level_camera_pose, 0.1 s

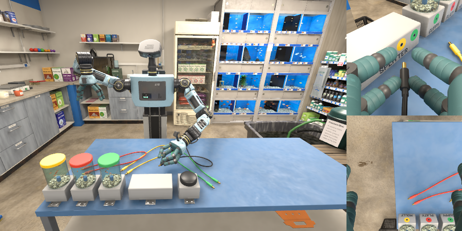R -483 246 928, 0 100 0, 100 0 5, 112, tips 19 -66 131, 19 66 131, -19 66 131, -19 -66 131. L -40 469 640, -69 34 -64, -67 0 74, 14, tips 19 15 131, 19 -15 131, -19 -10 129, -19 12 130. Base. Camera 1411, 0 35 94, 100 -1 0
R379561482500600500600500505112t500500500i500500500m500500500r500500500 L490617410431534436433500574014t500500500i500500500m500500500r500500500 B500500500

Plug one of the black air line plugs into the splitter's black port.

L490609414447533422417500556015t500501500m500515493r498485493
